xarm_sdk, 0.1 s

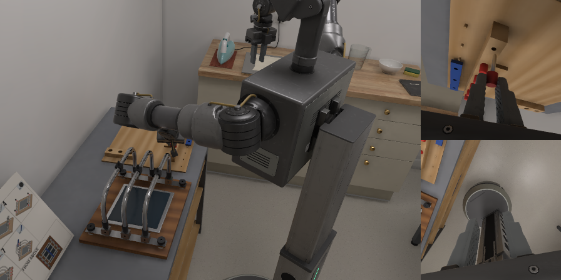R 351 -290 488, 0 0 -100, -36 -93 0, 32. L 573 -50 99, 37 -47 -80, 78 63 -1, 14. Base. Camera -306 913 1054, 47 -67 -58, -79 -61 7
right.set_servo_cartesian([350.7, -289.7, 488.1, -179.9, 0.0, -20.9])
right.set_gripper_position(244)
left.set_servo_cartesian([572.8, -50.2, 99.1, -179.3, 37.0, 129.3])
left.set_gripper_position(106)
base.move(0.0, 0.0, 0.0)

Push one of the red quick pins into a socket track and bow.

right.set_servo_cartesian([350.4, -289.8, 488.2, -179.9, 0.0, -20.9])
left.set_servo_cartesian([586.6, -37.0, 138.1, -176.3, 30.9, 141.9])
left.set_gripper_position(0)
